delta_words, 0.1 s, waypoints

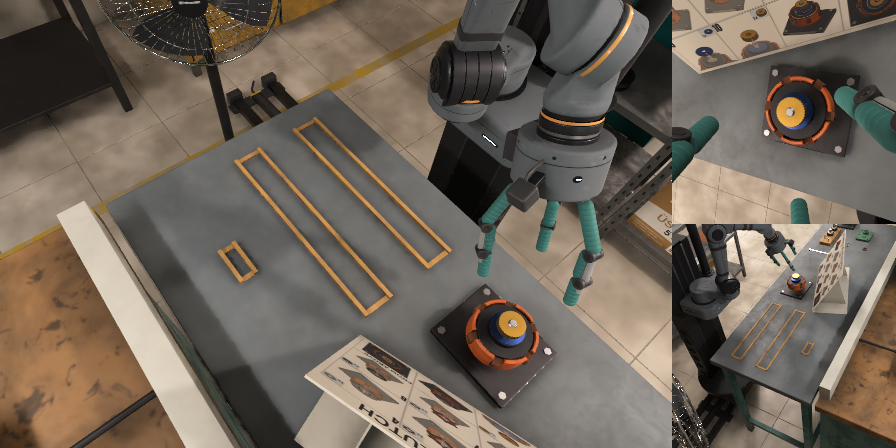R 282 545 263, 7 91 -41, -100 9 3, 110. Base. Camera 752, 3 85 52, 100 -3 0

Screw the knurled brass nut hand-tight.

R right 1 up 7 away 4 tipnear 3 B500500500
